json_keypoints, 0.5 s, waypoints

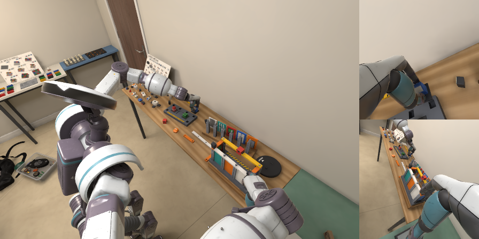R 431 -568 344, 0 0 -100, 71 70 0, 119, tips 21 -14 152, 30 130 154, 6 130 154. L 830 207 89, 4 3 -100, -98 -18 -5, 7, tips 21 -37 153, 24 -74 155, 9 -55 80. Camera 105 -689 1065, 39 62 -68, 78 -61 -11
{"right": {"points": [430.3, -567.8, 464.2, 381.3, -616.8, 344.1, 480.0, -518.9, 344.4], "thumb": [21.4, -13.7, 151.9], "index": [29.9, 129.7, 153.6], "middle": [5.8, 130.3, 154.5]}, "left": {"points": [825.0, 204.1, 209.1, 816.6, 204.7, 88.6, 843.5, 209.5, 89.9], "thumb": [21.0, -37.0, 152.9], "index": [23.8, -74.5, 154.8], "middle": [8.8, -54.9, 79.7]}}

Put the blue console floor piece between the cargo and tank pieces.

{"right": {"points": [430.2, -567.8, 463.8, 381.0, -616.9, 343.7, 479.8, -519.1, 343.8], "thumb": [21.2, -13.5, 151.9], "index": [30.0, 129.5, 153.6], "middle": [5.7, 130.2, 154.5]}, "left": {"points": [753.8, 295.4, 208.1, 747.6, 296.4, 87.9, 767.1, 300.4, 88.6], "thumb": [21.5, -45.3, 151.0], "index": [24.9, -66.6, 152.3], "middle": [8.8, -55.3, 79.4]}}
